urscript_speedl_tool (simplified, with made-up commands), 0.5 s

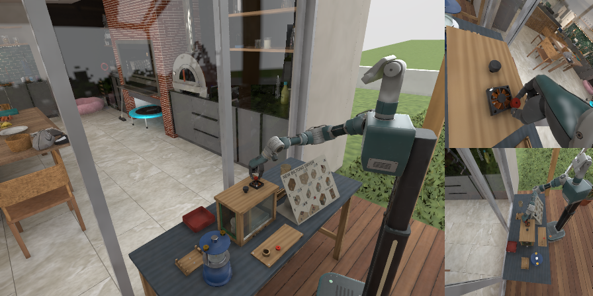R 151 775 1231, -1 100 2, -100 -1 4, 9, tips 15 30 125, 17 63 126, 6 45 69, -10 42 62, -22 40 56. Base. Camera 1803, -2 43 90, 100 5 0

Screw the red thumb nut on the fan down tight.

speedl(in_tool([0.000, 0.000, 0.000, 0.00, 0.00, 0.00]), a=5)
rq_move(212)
set_thumb([-0.019, -0.030, 0.006])
set_index([0.006, 0.029, 0.005])
set_middle([0.000, 0.000, 0.000])
set_ring([0.000, 0.000, 0.000])
set_little([0.000, 0.000, 0.000])
set_base([0.000, 0.000, 0.000])
